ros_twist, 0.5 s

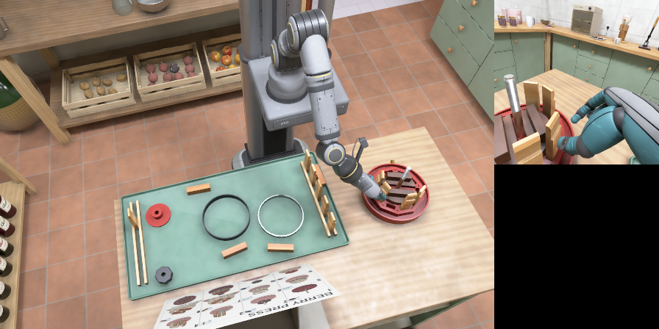R 523 136 116, -11 57 -81, 98 19 1, 15, tips 13 20 105, 13 58 105, 5 38 53. Base. Camera 941 -304 1128, -51 8 -85, 24 97 -5

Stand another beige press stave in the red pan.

twist: {linear: {x: 0.007, y: -0.027, z: 0.068}, angular: {x: -0.28, y: -0.05, z: 0.00}}
gripper: {position: 0.016}
thumb: {thumb_x: -0.002, thumb_y: 0.001, thumb_z: 0.000}
index: {index_x: 0.000, index_y: 0.002, index_z: 0.000}
middle: {middle_x: 0.000, middle_y: -0.003, middle_z: 0.016}
cmd_vel: {linear: {x: 0.000, y: 0.000}, angular: {z: 0.000}}
